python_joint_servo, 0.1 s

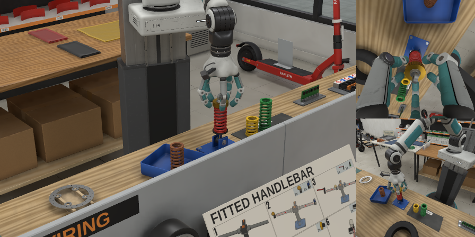R joints 0 47 78 0 55 -168, 699 0 164, 0 0 -100, -98 21 0, 57, tips 0 -37 147, 35 -12 146, 22 29 146, -22 29 147, -35 -11 147. Torso joints 818. Camera 2231 -593 878, -87 26 -42, 30 95 -2
arm.servo_j([0.003, 0.818, 1.367, 0.003, 0.958, -2.936])
arm.gripper.move(0.057)
arm.move_thumb(0.000, -0.037, 0.147)
arm.move_index(0.035, -0.012, 0.146)
arm.move_middle(0.022, 0.029, 0.146)
arm.move_ring(-0.022, 0.029, 0.147)
arm.move_little(-0.035, -0.011, 0.147)
torso.move(0.818)

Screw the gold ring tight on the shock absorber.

arm.servo_j([0.003, 0.818, 1.367, 0.003, 0.958, -2.933])
arm.gripper.move(0.049)
arm.move_thumb(0.000, -0.031, 0.147)
arm.move_index(0.032, -0.011, 0.147)
arm.move_middle(0.020, 0.026, 0.147)
arm.move_ring(-0.018, 0.025, 0.147)
arm.move_little(-0.029, -0.010, 0.147)
